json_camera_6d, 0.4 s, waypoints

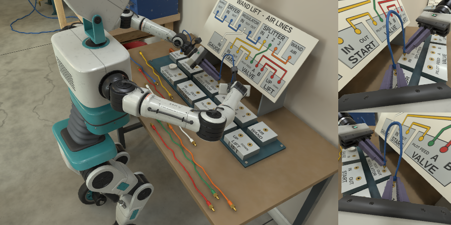R 292 -113 1459, 10 -11 99, 99 8 -9, 12. L 240 -178 1530, 73 67 11, -45 60 -67, 12. Base. Camera 1783, 0 -75 -67
{"right": {"position": [0.292, -0.113, 1.459], "rotation": [0.068, -0.991, -0.117, 0.993, 0.079, -0.088], "gripper": 0.012}, "left": {"position": [0.240, -0.178, 1.530], "rotation": [0.517, -0.437, -0.736, -0.447, 0.595, -0.668], "gripper": 0.012}, "base": [0.000, 0.000, 0.000]}

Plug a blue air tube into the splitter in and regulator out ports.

{"right": {"position": [0.290, -0.105, 1.467], "rotation": [0.068, -0.989, -0.130, 0.993, 0.080, -0.086], "gripper": 0.000}, "left": {"position": [0.238, -0.170, 1.538], "rotation": [0.499, -0.456, -0.737, -0.446, 0.593, -0.670], "gripper": 0.000}, "base": [0.000, 0.000, 0.000]}
